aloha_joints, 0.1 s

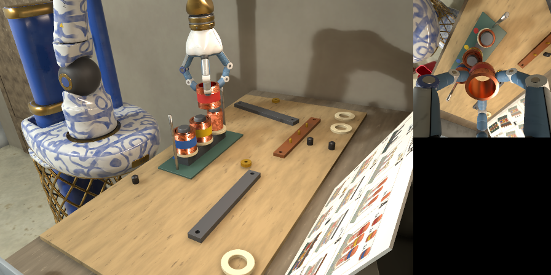R joints -16 5 12 112 -2 63 14, 387 173 201, 1 0 -100, 96 26 0, 52, tips 0 -34 140, 29 17 137, -29 17 137. Torso joints 531. Base. Camera 993 -407 498, -65 60 -46, 71 70 -9
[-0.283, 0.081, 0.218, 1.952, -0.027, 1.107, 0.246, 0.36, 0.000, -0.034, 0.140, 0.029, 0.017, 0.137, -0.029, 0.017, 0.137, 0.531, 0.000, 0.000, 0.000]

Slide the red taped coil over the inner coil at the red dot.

[-0.355, 0.079, 0.275, 1.957, -0.025, 1.112, 0.356, 0.26, 0.000, -0.025, 0.136, 0.017, 0.011, 0.133, -0.017, 0.011, 0.132, 0.531, 0.000, 0.000, 0.000]
